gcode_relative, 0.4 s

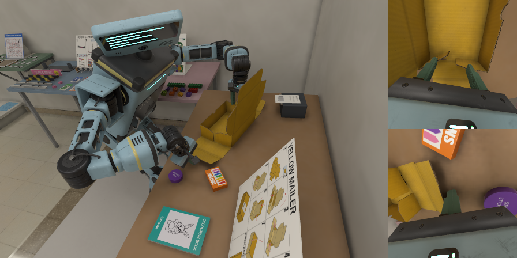R 452 -239 22, 8 38 -92, -19 -90 -39, 0. L 540 140 83, 1 -9 -100, -91 40 -4, 70. Base. Camera 814 -810 720, -40 68 -62, 90 42 -12

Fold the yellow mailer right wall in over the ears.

T1 G91 G1 X4.5 Y20.5 Z18.4 A4.8 B-0.9 C-0.1 S0.0
T2 G91 G1 X0.0 Y0.0 Z0.0 A0.0 B0.0 C0.0 S70.4
